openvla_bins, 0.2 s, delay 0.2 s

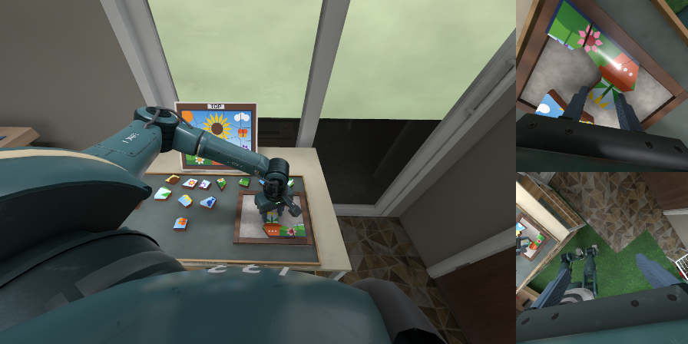R 444 37 87, 0 69 72, 85 38 -37, 110. L 48 147 630, -1 70 72, -92 28 -28, 47. Base. Head 32 46. Camera 1369, 0 -70 -72

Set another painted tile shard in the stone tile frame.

128 128 128 128 128 128 255 128 126 125 128 128 128 144 128 128 128 128 128
